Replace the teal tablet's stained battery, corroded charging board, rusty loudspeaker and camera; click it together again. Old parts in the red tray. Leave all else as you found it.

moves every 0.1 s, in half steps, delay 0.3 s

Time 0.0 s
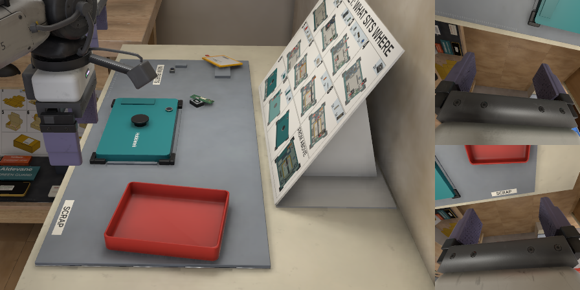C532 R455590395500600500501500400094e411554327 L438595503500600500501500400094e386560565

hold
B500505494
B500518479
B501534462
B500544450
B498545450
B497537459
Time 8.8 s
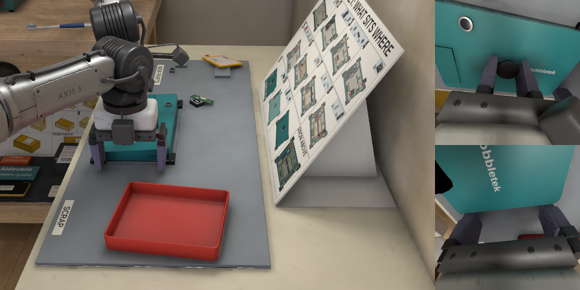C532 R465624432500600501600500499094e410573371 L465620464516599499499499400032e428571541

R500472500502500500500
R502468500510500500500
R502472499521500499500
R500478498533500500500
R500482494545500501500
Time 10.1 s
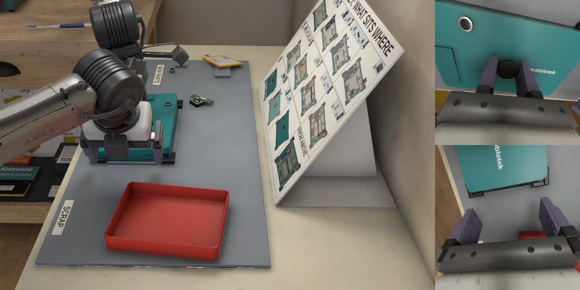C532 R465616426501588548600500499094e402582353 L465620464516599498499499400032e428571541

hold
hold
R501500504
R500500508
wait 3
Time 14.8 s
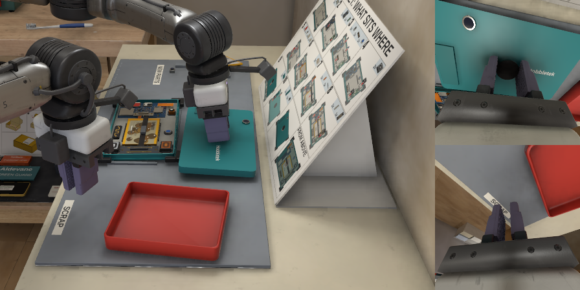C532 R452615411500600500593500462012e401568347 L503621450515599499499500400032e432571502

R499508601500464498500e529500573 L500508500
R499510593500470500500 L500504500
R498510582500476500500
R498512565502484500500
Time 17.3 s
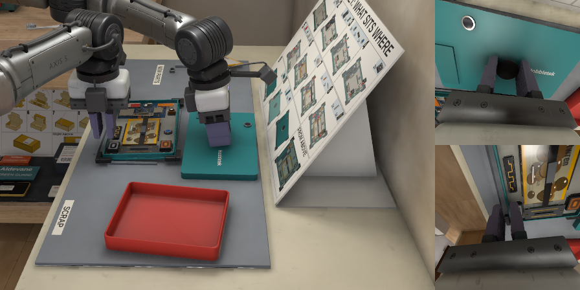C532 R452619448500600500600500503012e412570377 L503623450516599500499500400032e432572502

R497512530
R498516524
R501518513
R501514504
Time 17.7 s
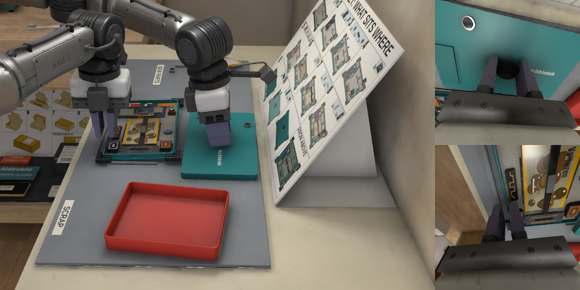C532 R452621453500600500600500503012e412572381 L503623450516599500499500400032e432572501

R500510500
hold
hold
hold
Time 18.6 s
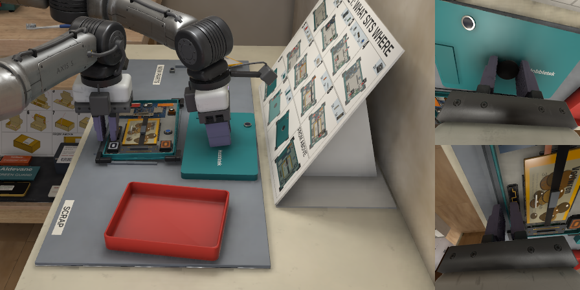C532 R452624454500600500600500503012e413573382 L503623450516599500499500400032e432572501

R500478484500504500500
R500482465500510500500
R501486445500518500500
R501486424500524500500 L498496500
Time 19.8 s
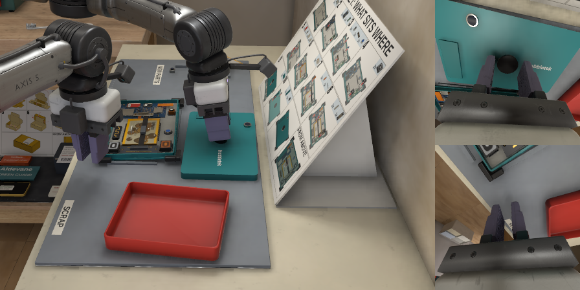C532 R452615418501600500594499465015e402568350 L503619451516599500499500400039e433570505

R501496416500526502500 L432498565500500494500
R501496432500520500500 L426500572500500494500e477494618
R500498451498514500500 L426500572500500492500e470494610
R500498475498508500500 L429502571500500492500e467498599
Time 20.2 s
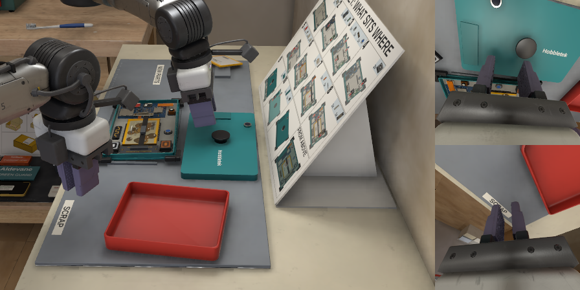C532 R452614397500600500583500445015e394568337 L493616461521598500499500400039e431569528

L432506567501500494500e463502592
L440510559501500496500e464502578
L449512549e468502562
L465512534500500500500
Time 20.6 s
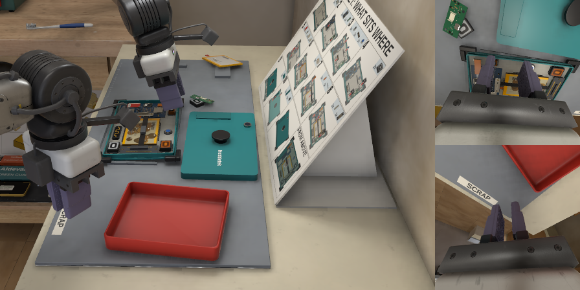C532 R452613388500600500578500437015e391567334 L478616475528596499499500400039e424568549

L478512521
L489508510
hold
hold
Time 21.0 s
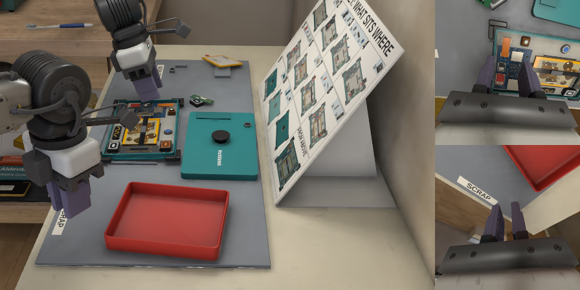C532 R452613388500600500578499437015e391567334 L468618485529596500499500400039e419569559

L500500500
hold
hold
R500500500500500500484
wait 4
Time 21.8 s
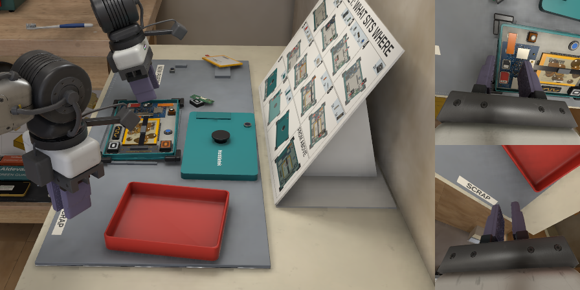C532 R452613388500600500578499437015e391567334 L467619486529596500499500400039e419569560

hold
R500502516500496500500
R499508547500486500500
R499512572500478500500
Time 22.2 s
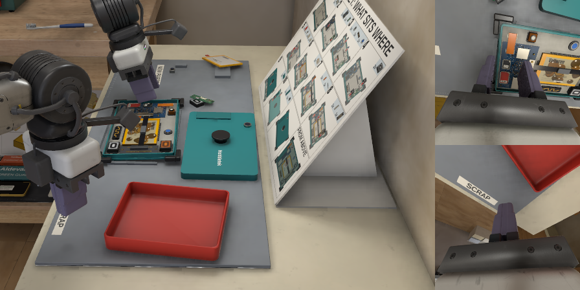C532 R452613388500600500578499437000e391567334 L467619486529596500499500400039e419569560

R499512580500476500500e534500546
R499512578500478500500
R498512574500478500500
R498514576500476500500
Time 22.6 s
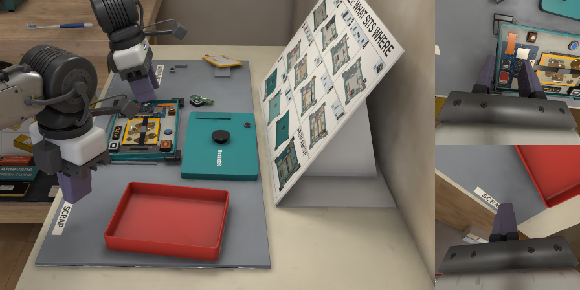C532 R452615401500600500586500448000e397568341 L467619486529596500499500400039e419569559

R499512578500476500500
R499512578502478500500
R497512578502478500500
R498514576500476500500e524504560
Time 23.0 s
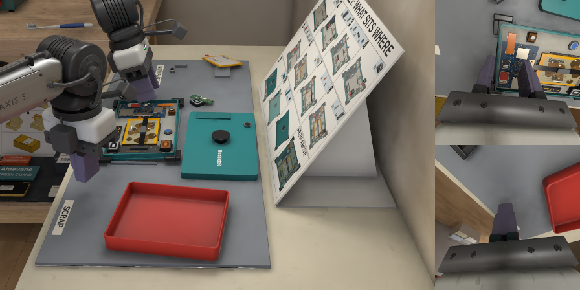C532 R451618418500600499593500464000e403570352 L467618486529596500499500400039e419569559

R498512576500476500500e523502564
R499512578500476500500e521506565
R499514578500478500500e518508566
R497514578500478500500e515506564
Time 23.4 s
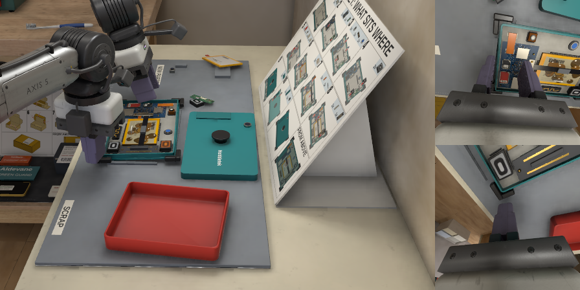C532 R451621434500600500598500480000e408571365 L467618486529596500499500400039e419569559

R498510576500476500500
R498508559500482500500
R494506533502494500500
R493508511502502500500
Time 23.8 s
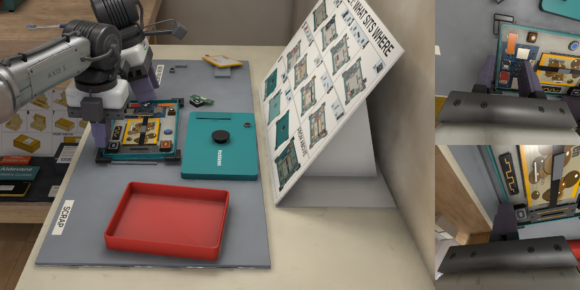C532 R451623452500600499600500499000e412572379 L467619485529596500499500400039e419569559

R494506499
R497506497
R497508497
hold
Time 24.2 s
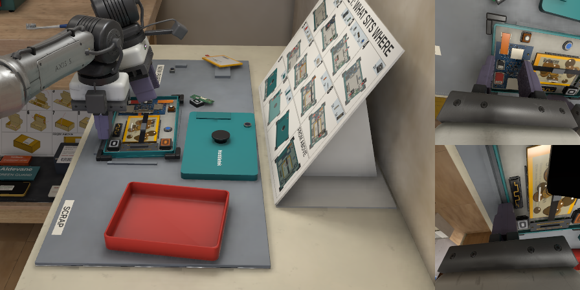C532 R450624455500600500600500499000e413573382 L467618486529596500499500400039e419569560

hold
R498502500500500500513
R500496502
R505492505500496500500
R511492507500494500500
R509494504
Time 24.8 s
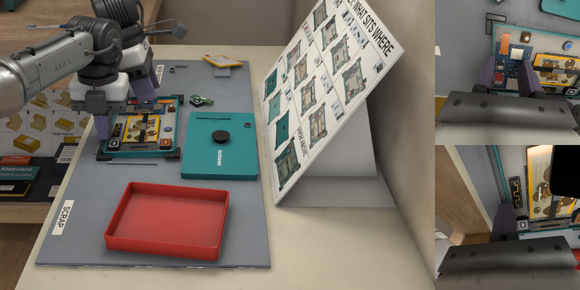C532 R450623455500600501600500500000e413573382 L467619485529596500499500400039e419569560

R504496501
R500498500
hold
hold
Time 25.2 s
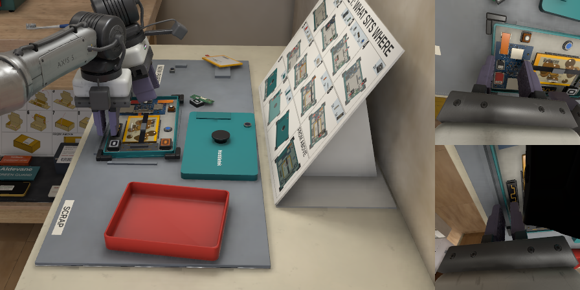C532 R451622456500600500600500502013e413572384 L467618486529596500499500400039e419569560

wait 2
R500506500
R500510500498500500500
R500512500
R500510500
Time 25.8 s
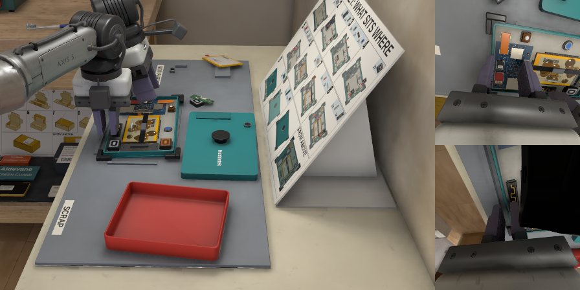C532 R451622456500600501600500502013e413573384 L467619486529596500499500400039e419569560

hold
hold
hold
R500500500500498500487
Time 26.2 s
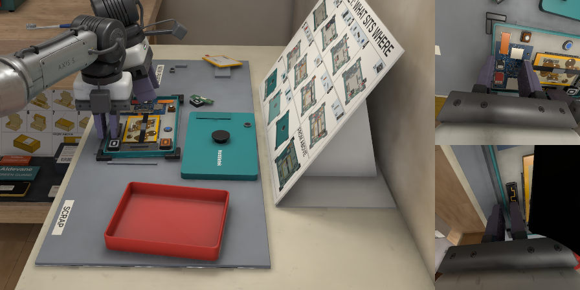C532 R451624456500600500600500502013e413574385 L467619486529596500499500400039e419569560

hold
hold
hold
hold
hold
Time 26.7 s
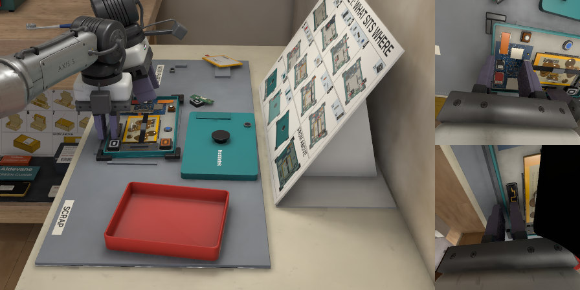C532 R451624456500600500600500503004e413574385 L467619486529596500499500400039e419569560

R500498500
R500494500
R500492500
R500490498
R500492494
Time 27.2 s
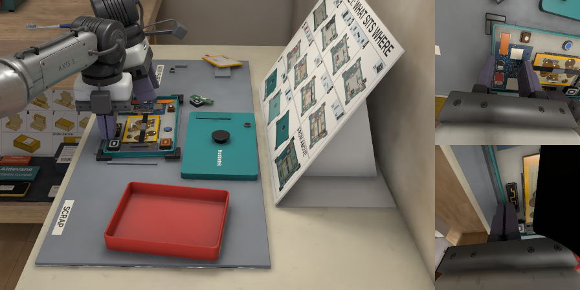C532 R452624456500600499600500503001e413573385 L467619486529596500499500400039e419569560

R500496490
R501498488
R501498488502502500500
R500498492
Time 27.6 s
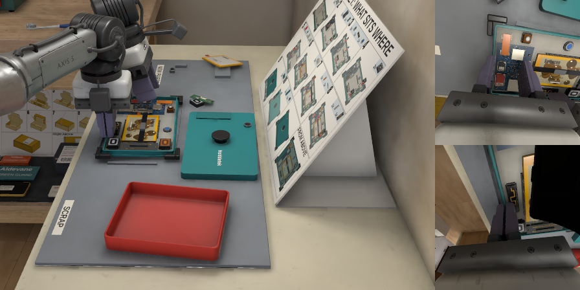C532 R451623455500600499600500503001e413573384 L467619486529596500499500400039e419569560

R497498497502504500500
R493498502
R490498506502504500500
R493500504
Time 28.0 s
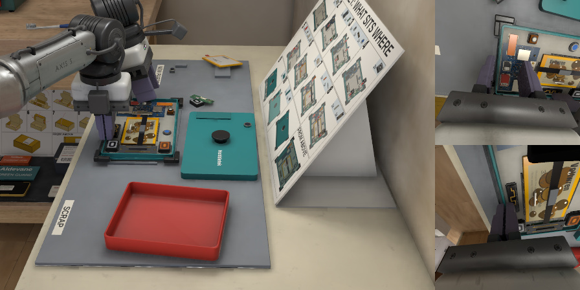C532 R451623453500600499600500502001e412573382 L467619486529596500499500400039e419569560

R498502501502502499500
R502504500
R500506500
R500508502
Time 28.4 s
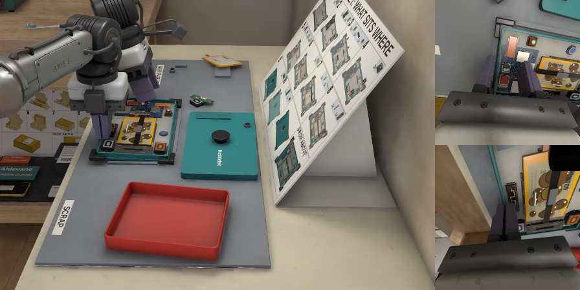C532 R450623454500600500600500500001e412573381 L467619486529596500499500400039e419569560

R500506502
R500504500
hold
R500502500502500500500
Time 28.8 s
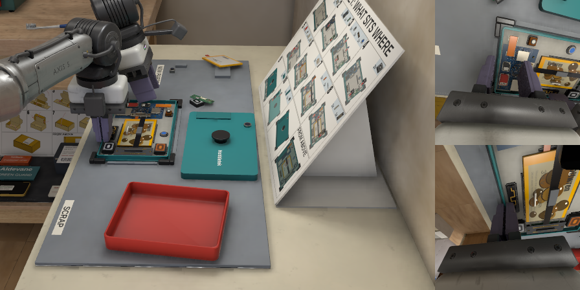C532 R450625454500600500600500499001e412574382 L467619486529596500499500400039e419569560

hold
hold
R500502500502500500510 L500500500500500500469
R500500500502500500508
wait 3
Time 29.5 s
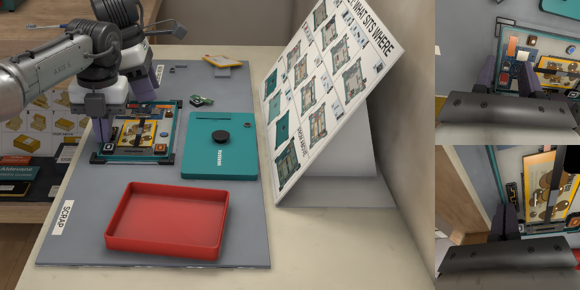C532 R450625454500600499600500499001e412574382 L467619486529596500499500400039e419569560

hold
R500496502
R500492502
R500486500
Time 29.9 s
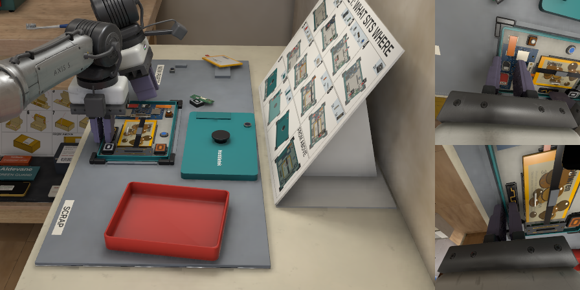C532 R450625454500600500600500499009e412574381 L467619486529596500499500400013e419569560

R502482500e499482496
R506480501504500499500
R509480504513500499500 L500500498
R517484506525500500500 L500500490
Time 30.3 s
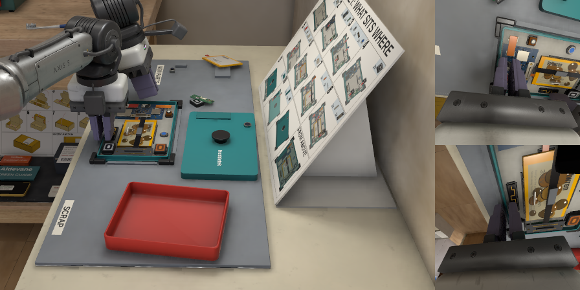C532 R450623454500600500600500499009e412572381 L467619486529596500499500400006e419569560

R526488511535500500500 L500498477
R535492515546500499500 L501498463500500498500
R541494517552500499500 L500500457
R544498515548500500500 L500502459
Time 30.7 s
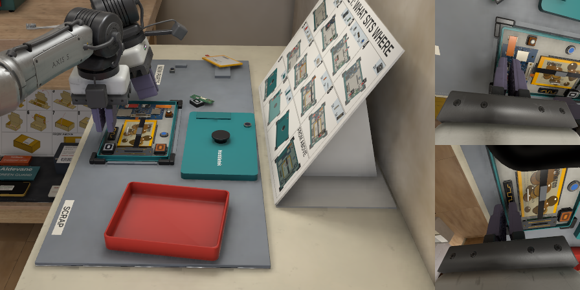C532 R453619455500599513600500499009e412574378 L467618484529596500499500400006e420569558

R540502512537500499500 L500500467
R532506510523500500500 L500500484
R525506508513502499500 L501500496
R513504505 L500500500
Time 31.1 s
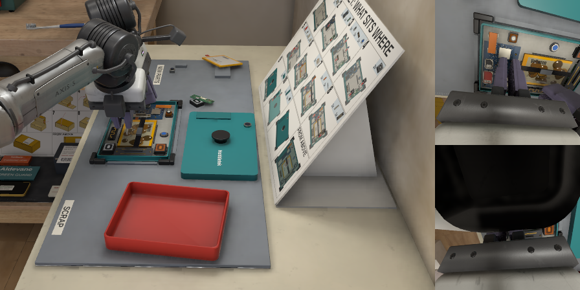C532 R461618458500589545600500500009e410583375 L467619476530595500499500400006e423570551

R504502501500500500500
hold
hold
hold
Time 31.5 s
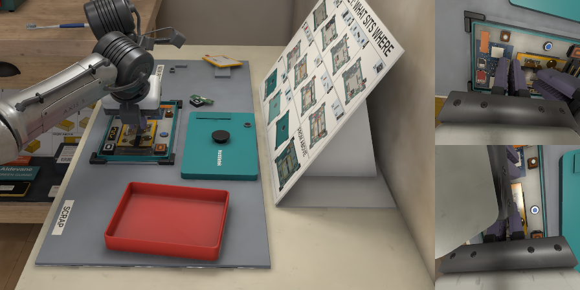C532 R465619460501585552600500499009e409585376 L467619474530595500499500400006e424570550

R500500500500500500491 L500508500
L500514500
R500504500 L500518500
R500510502 L500516500
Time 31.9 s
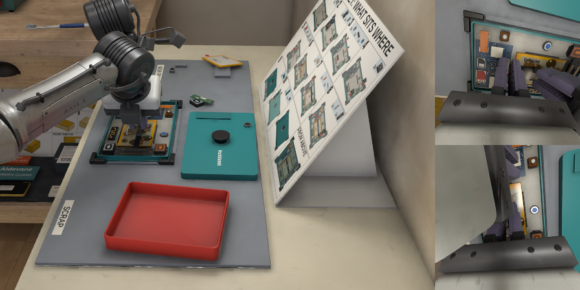C532 R465619460501585552600500499009e409585376 L467620474530595500499500400006e424570550

R499514504 L500514502
R500516502 L500510502
R500516500
R500516500
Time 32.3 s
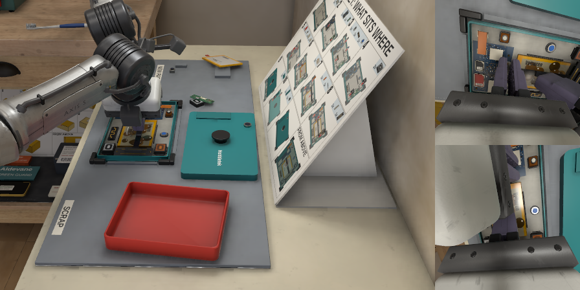C532 R465621460501585552600500499000e409586377 L467623474530595500499500400006e424572550

R500520500
R500522500
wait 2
L500500500500500500493
hold
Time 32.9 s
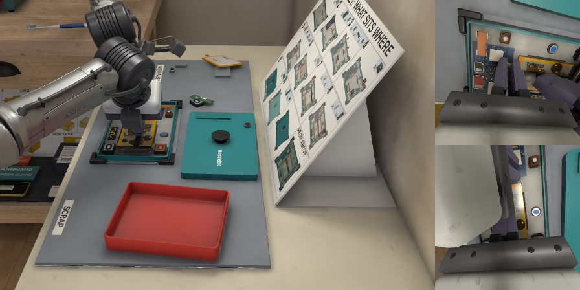C532 R465621460501585552600500499000e409587377 L468623474530595500499500400006e424572550

hold
hold
hold
hold
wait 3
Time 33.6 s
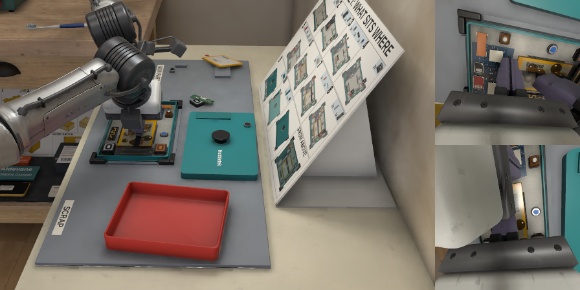C532 R465621460501585552600500499000e409587377 L468623474530595500499500400001e424572550

L498496500
L498492500
L498486501e499488504
L498490501e499490504
Le500494502
L498500500
hold
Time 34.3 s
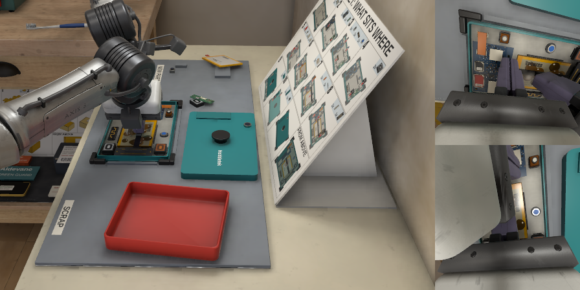C532 R465621460500585552600500499000e409587377 L468621474530595500499500400001e424571550

hold
R500518500 L500498500
R500510500 L500494500
R500500500 L498488501
R500488500500502500500 L497484503
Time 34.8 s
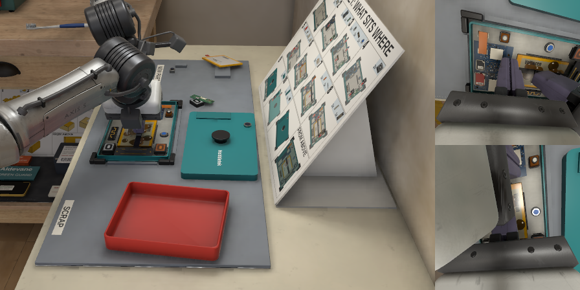C532 R465621460500585552600500499000e409586377 L468621474530595500499500400001e424570550

R499476498500506502500 L499484512
R500472494497510505500e504478493 L501488527
R500480490493520511500e507472496 L500494549
R501490488488530516500 L497502571
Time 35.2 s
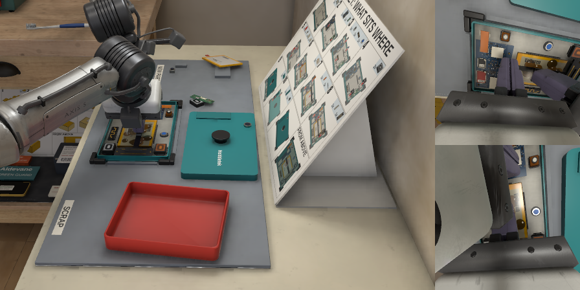C532 R465620460501586552600500498000e409585376 L467618475530595500499500400001e423569551

R500498484484540521500 L495510579
R499504479482548524500 L495520577e460498560
R498508475480554524500 L498526559e468504544
R500506475480556522500 L499528539e479508528
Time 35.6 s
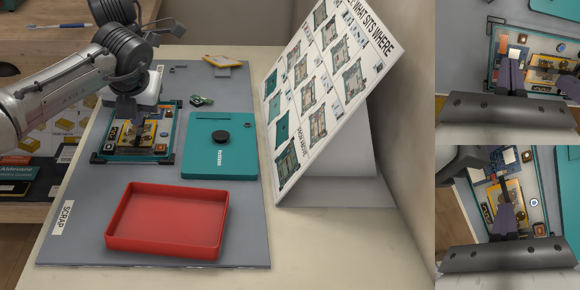C532 R465616458501589546598508481000e410580376 L467617487530595500499500400001e417569562

R500506473481556520500 L500526518
R500506473479556519500 L500522508
R500506475479558517500 L500514502
R500506477480558514500 L500510500
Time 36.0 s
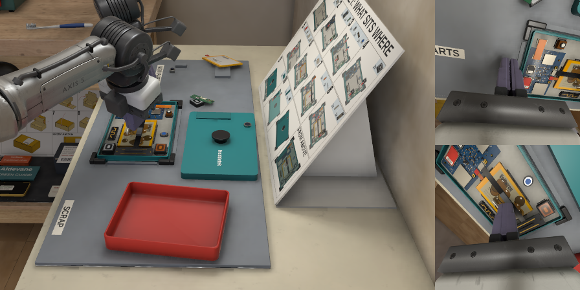C532 R465617453501595532580518442000e411576376 L466622498530595500499500400001e412570569

R498506475479558511500
R498506475479558509500e504478507
R500504477480556505500e502482507
R501504480483550504500e500490506
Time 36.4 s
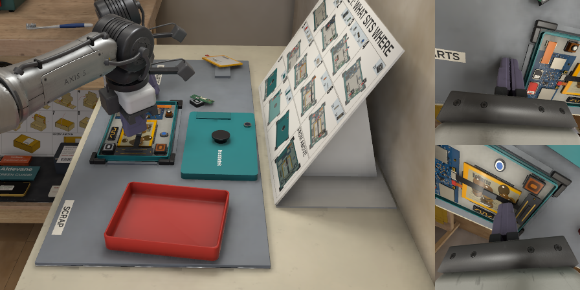C532 R465619447501599515541513410000e412574377 L466625498530595500499500400001e412571569

R500504484487540503500e502490507
R499504487489528501500e501496504
R500500494494514500500e500500502
R500500498498504500500
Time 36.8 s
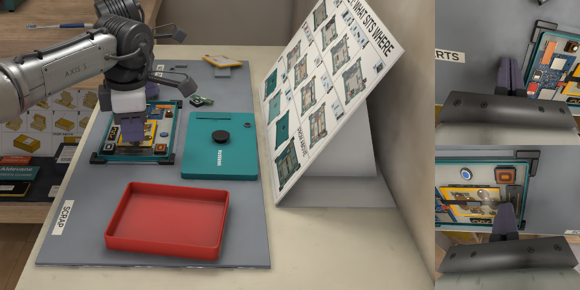C532 R465619442500600503509503400000e412570379 L466625498530595500499500400001e412571569

R500500500
hold
hold
hold
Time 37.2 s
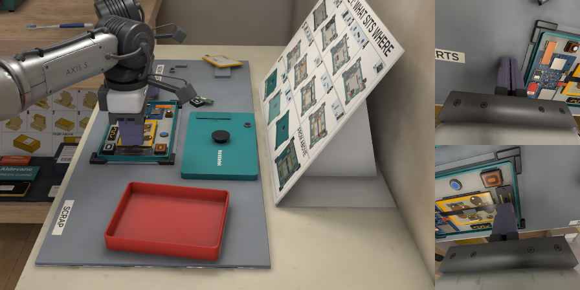C532 R465619441501600500499500400000e412570379 L466625498530595500499500400001e412571569

R500500500500500500514 L500500500500502500510
L500500500500502500508
L500500500500500500500
hold
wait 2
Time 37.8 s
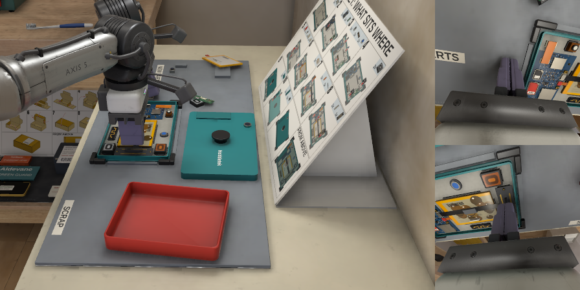C532 R465619441501600500499500400008e412570379 L466625498530595500498500400001e412571569

L500496500
L500490500
L500484500
L500482500
